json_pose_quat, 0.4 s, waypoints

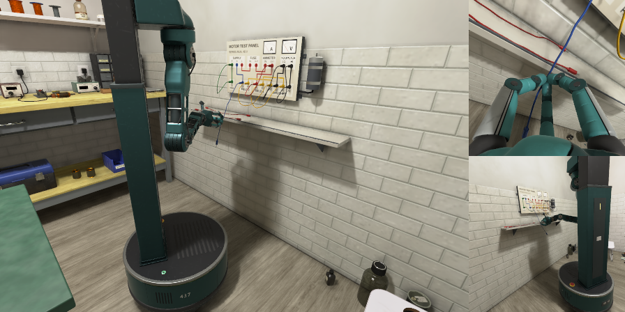R 329 309 806, 88 43 -22, 44 -90 1, 3, tips 0 -10 152, 8 4 152, -9 5 153. Base. Camera -40 -1054 1133, 30 88 -37, 95 -32 1
{"arm": {"position": [0.329, 0.309, 0.806], "rotation": [0.137, -0.760, -0.179, -0.610], "gripper": 0.003, "thumb": [0.000, -0.010, 0.152], "index": [0.008, 0.004, 0.152], "middle": [-0.009, 0.005, 0.153]}, "base": [0.000, 0.000, 0.000]}

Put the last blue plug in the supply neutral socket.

{"arm": {"position": [0.366, 0.326, 0.741], "rotation": [0.133, -0.762, -0.177, -0.608], "index": [0.009, 0.005, 0.152], "middle": [-0.008, 0.005, 0.152]}}
